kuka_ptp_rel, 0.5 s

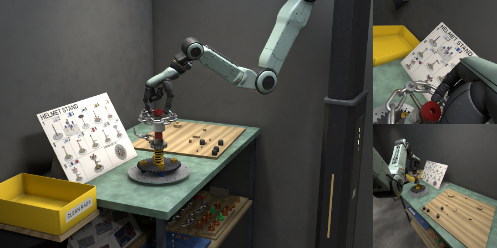R joints -55 22 100 -14 -85 26, 460 501 262, -1 8 -100, 89 46 3, 23, tips 20 27 148, 21 83 150, 8 54 76, -13 52 68. Torso joints 837. Camera -607 2163 763, 48 -84 -27, -87 -49 0

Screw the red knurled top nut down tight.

PTP_REL {A1 9.98, A2 3.67, A3 -6.00, A4 30.89, A5 -0.96, A6 -43.04}
GRIP(22.5)
SET_thumb({thumb_x -1.0, thumb_y 0.6, thumb_z 0.0})
SET_index({index_x -1.1, index_y 1.8, index_z 0.0})
SET_middle({middle_x 0.0, middle_y -1.0, middle_z 9.4})
SET_ring({ring_x 0.1, ring_y -2.1, ring_z 9.1})
